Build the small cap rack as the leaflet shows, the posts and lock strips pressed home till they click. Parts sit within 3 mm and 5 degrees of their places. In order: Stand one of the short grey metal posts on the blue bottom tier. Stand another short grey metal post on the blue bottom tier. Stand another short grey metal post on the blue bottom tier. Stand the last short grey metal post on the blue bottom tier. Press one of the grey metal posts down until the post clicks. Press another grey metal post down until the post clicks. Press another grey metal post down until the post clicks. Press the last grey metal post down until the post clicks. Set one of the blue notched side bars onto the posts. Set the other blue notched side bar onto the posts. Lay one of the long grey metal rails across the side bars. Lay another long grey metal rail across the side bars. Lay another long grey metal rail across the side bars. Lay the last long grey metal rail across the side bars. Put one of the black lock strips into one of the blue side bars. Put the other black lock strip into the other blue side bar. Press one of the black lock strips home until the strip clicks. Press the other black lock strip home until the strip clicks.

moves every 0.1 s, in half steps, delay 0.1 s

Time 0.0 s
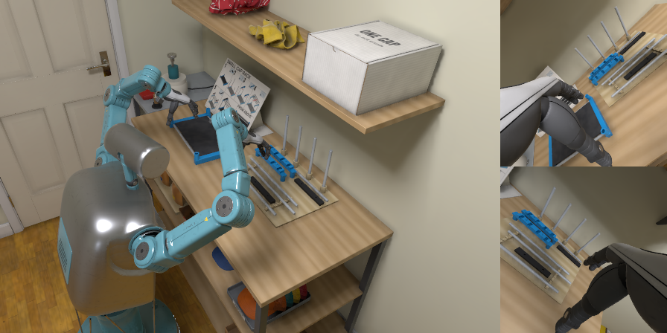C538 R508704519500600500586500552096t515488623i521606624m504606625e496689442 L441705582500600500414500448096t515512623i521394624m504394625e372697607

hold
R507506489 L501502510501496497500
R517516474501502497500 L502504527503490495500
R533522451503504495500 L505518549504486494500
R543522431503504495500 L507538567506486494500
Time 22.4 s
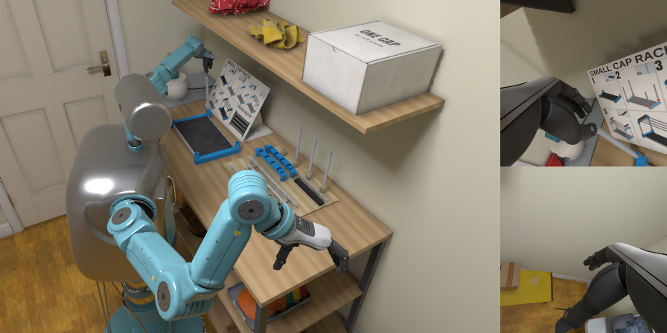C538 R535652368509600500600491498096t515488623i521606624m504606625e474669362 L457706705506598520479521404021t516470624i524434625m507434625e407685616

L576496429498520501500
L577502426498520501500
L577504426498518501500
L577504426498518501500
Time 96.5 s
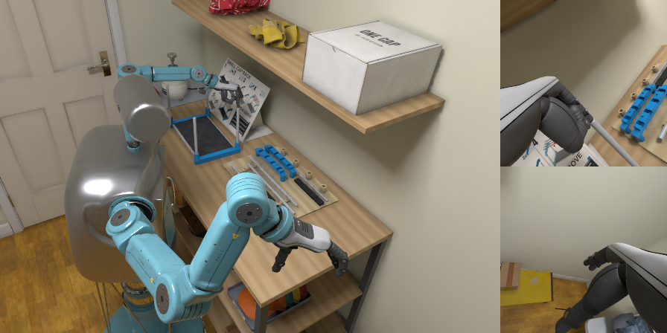C538 R534652367509600500600491498096t515488623i521606624m504606625e474669362 L494716634538592496408537487000t521456580i517452625m506456574e387677611

Li501508497
hold
hold
L501544502i501507497
L501530502i501506498
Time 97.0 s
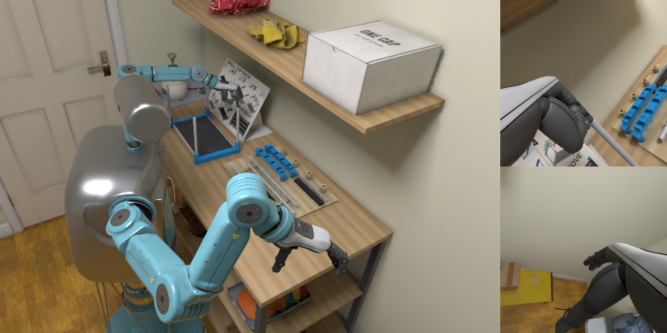C538 R534652367509600500600491498096t515488623i521606624m504606625e474669362 L494716634538592496408537487000t521456580i517452625m506456574e387677611

L501510502i501507497
L501490502
L500476500
L499468498i500501500
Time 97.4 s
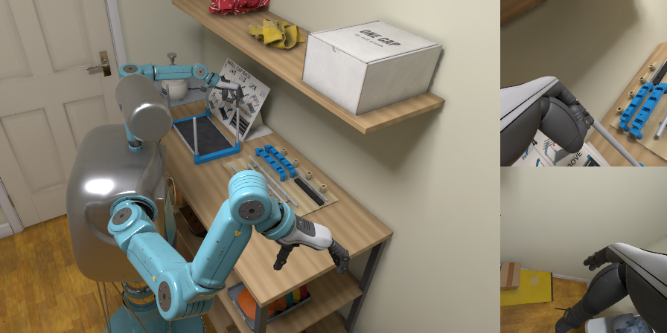C538 R535652369509600500600491498096t515488623i521606624m504606625e475669362 L494713634534594495407533487000t521456580i518459622m506456574e388676611

L499480498i499495502
Li499494502
Li499497501
Li500498501
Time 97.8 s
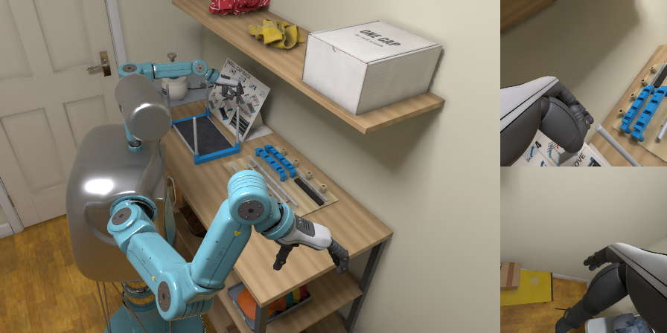C538 R535652368509600500600491498096t515488623i521606624m504606625e474669362 L494711634534594495406533487000t521456580i517453624m506456574e388675611

Li500501500
L494492496500498500500i500499500
L480476485501492502500
L463462472503486503500
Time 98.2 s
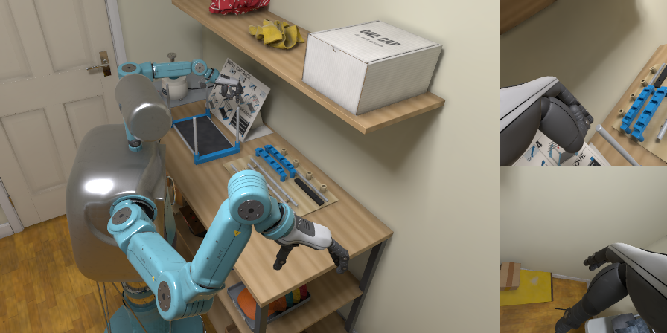C538 R535652369509600500600491498096t515488623i521606624m504606625e474669362 L493708633534594496407533485000t521456580i518454624m506456574e386673610

L449458460503482503500i500498501
L457460459501482504500i500498501
L479462469501482504500
L499470484501486504500
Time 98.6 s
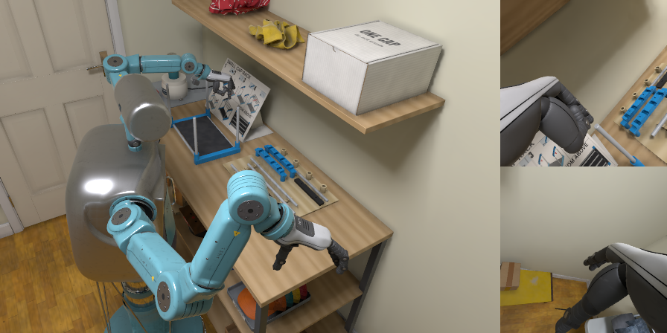C538 R534652368509600500600491498096t515488623i521606624m504606625e474669362 L484700626531595502409531474000t521456580i518453624m506456574e377662602

hold
hold
hold
hold
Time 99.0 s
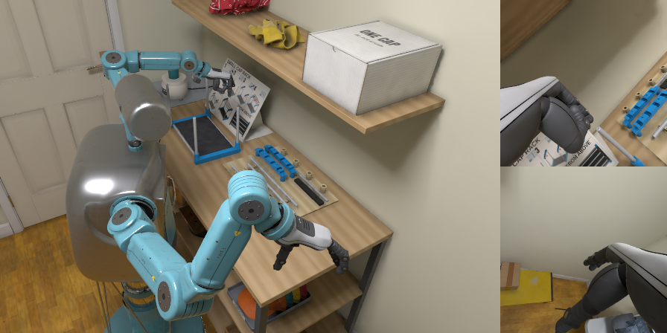C538 R534652368509600500600491498096t515488623i521606624m504606625e474669362 L485698625530595503409530471000t521456580i518453624m506456574e378659601

L499500498i499499500
Lt499499508i499491502m499500504
Lt498508529i499472505m499498521
Lt495532543i500455503m498477542
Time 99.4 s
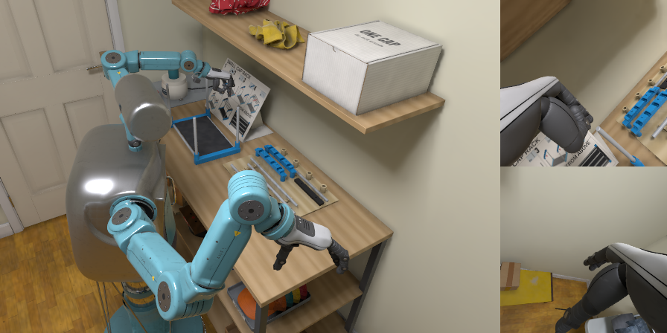C538 R534652368509600500600491498096t515488623i521606624m504606625e474669362 L485698625530595503409530471000t520456591i517445627m506457581e378659601

Lt495551534i502454499m498445544
Lt497546515i505466495m499447528
Lt499529500m500464510
Lm500482500
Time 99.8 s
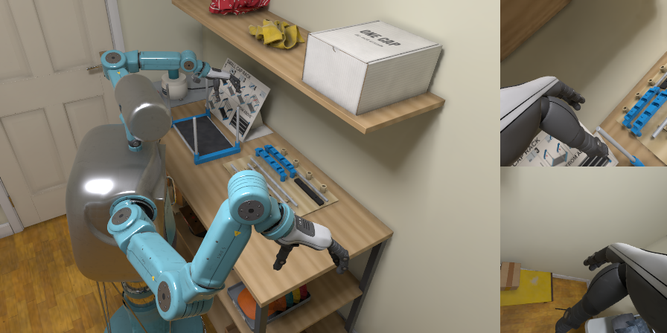C538 R535652368509600500600491498096t515488623i521606624m504606625e474669362 L485698625530595503409530471090t516507624i520400626m504403626e378659601

Li501494498
hold
hold
hold
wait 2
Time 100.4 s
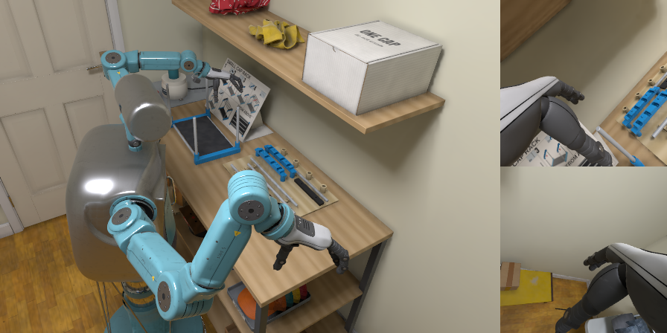C538 R535652368509600500600491498096t515488623i521606624m504606625e474669362 L485698625530595503409530471096t516512623i521398625m504394625e378659601

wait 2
L506500498t499498501i500499500m500501500
L526498489501498502500t499490501i500504500m500507500
L551494477499494504500t500485501i500510500m500512500
L579498464500490506500i500512500m500513500
L595506456500490506500i500510499m500512500
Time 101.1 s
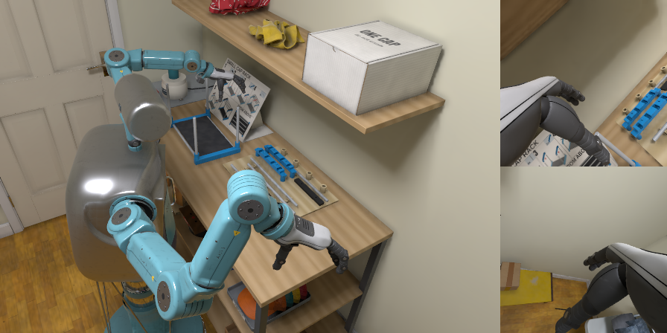C538 R534652368509600500600491498096t515488623i521606624m504606625e474669362 L490697622529596504409529469088t515505624i521403626m504400625e383657602

L599522455501490504500i500511500m500512501
L595534456501488504500t499499498i500512500m500512500e606508528
L590548460499488504500t499493499i500513500m500512500e607504518
L583562464499490504500t500489500i500511500m500512500
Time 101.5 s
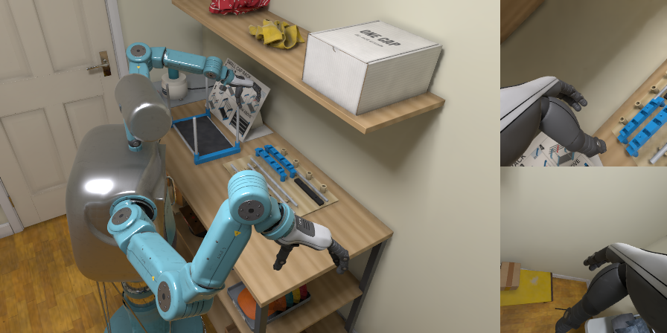C538 R534652368509600500600491498096t515488623i521606624m504606625e474669362 L512702612523597507411524461061t515495625i521420625m504418625e409654608

L574578468501492504500t500489500i500505500m500505500
L562588469501492504500t500489500i500503500m500505500
L551596475499492503500t500499500i500503500m500502500
L542602480499494503500t501494499i500507499m500505499
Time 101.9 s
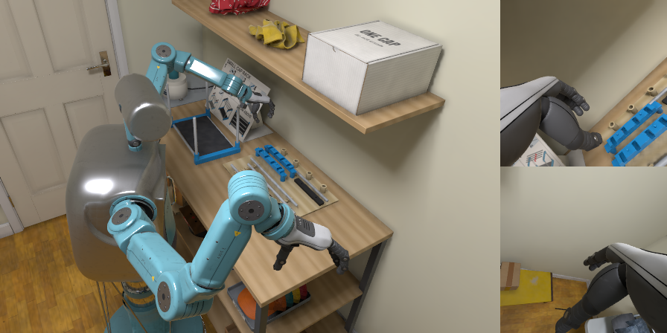C538 R535652368509600500600491498096t515488623i521606624m504606625e474669362 L525717606519598508413521456042t515483624i521427625m504426625e426652606

L532606488501494502500t500497500i501500500m500501500
L524608490501494502500t500495500i500501500m500501500
L516608493499496503500t500499500i500497500m500499500
L509604495499496503500m500499500
